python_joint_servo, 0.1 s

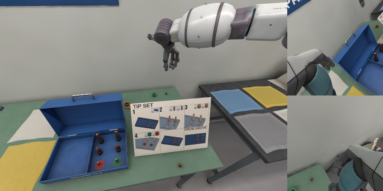R joints 134 41 -115 92 -109 90 -71, 824 -297 307, -2 0 -100, 51 -86 -1, 30, tips 21 33 153, 30 83 155, 6 83 155. L joints 79 110 -52 125 108 -52 -10, 487 496 357, 1 1 -100, -90 44 -1, 119, tips 22 14 152, 30 -130 154, 6 -130 154. Torso joints 479. Base. Head -10 42. Camera 198 -15 649, 73 -13 -67, -17 -98 0
right.servo_j([2.341, 0.709, -2.015, 1.603, -1.899, 1.574, -1.248])
right.gripper.move(0.030)
right.move_thumb(0.021, 0.033, 0.153)
right.move_index(0.030, 0.083, 0.155)
right.move_middle(0.006, 0.083, 0.155)
left.servo_j([1.384, 1.917, -0.900, 2.176, 1.880, -0.902, -0.173])
left.gripper.move(0.119)
left.move_thumb(0.022, 0.014, 0.152)
left.move_index(0.030, -0.130, 0.154)
left.move_middle(0.006, -0.130, 0.154)
torso.move(0.479)
base.move(0.000, 0.000, 0.000)
head.move(-0.174, 0.732)

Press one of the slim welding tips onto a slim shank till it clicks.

right.servo_j([2.294, 0.677, -2.023, 1.482, -1.916, 1.555, -1.234])
left.servo_j([1.384, 1.917, -0.901, 2.176, 1.882, -0.902, -0.174])
